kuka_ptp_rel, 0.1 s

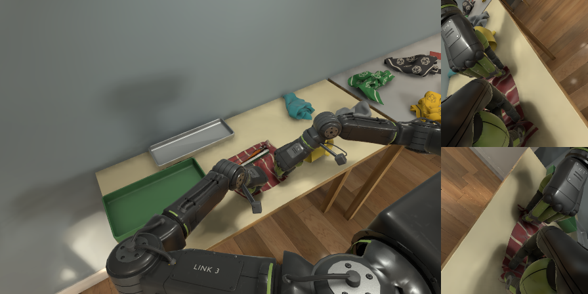R joints 43 36 -60 109 65 -63 -31, 417 -48 793, 17 -2 -99, 7 100 0, 0, tips 15 38 122, 16 57 123, 7 44 68, -10 40 61, -21 40 55. L joints 70 48 -93 111 77 -40 -27, 413 86 793, 17 1 -99, -7 100 0, 0, tips 16 -38 122, 16 -58 123, 6 -44 68, -9 -40 60, -21 -40 55. Torso joints 378. Base. Camera 53 390 1515, 59 -32 -74, -50 -87 -2

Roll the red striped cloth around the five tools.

R: PTP_REL {A1 0.04, A2 -0.27, A3 -0.10, A4 -0.18, A5 -0.16, A6 -0.02, A7 0.10}
R: GRIP(0.1)
R: SET_thumb({thumb_x -0.2, thumb_y 1.4, thumb_z 0.3})
R: SET_middle({middle_x 0.0, middle_y 0.1, middle_z -0.9})
R: SET_ring({ring_x 0.1, ring_y 0.6, ring_z -1.5})
L: PTP_REL {A1 -0.02, A2 -0.15, A3 0.01, A4 -0.10, A5 -0.05, A6 -0.01, A7 0.08}
L: SET_middle({middle_x 0.0, middle_y 0.0, middle_z -1.0})
